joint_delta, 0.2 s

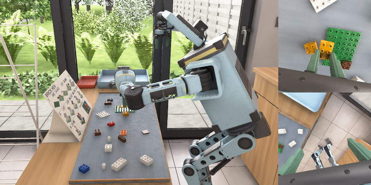R joints 153 55 -87 99 -67 115 -109, 459 -320 1111, 0 0 -100, -38 -93 0, 110. L joints 105 35 -73 97 78 -99 81, 536 171 828, -1 0 -100, 36 -93 0, 25. Torso joints 336. Base. Camera -80 1413 1446, 36 -86 -36, -92 -39 0

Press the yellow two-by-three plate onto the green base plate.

L494446493448475512533491 B500500500
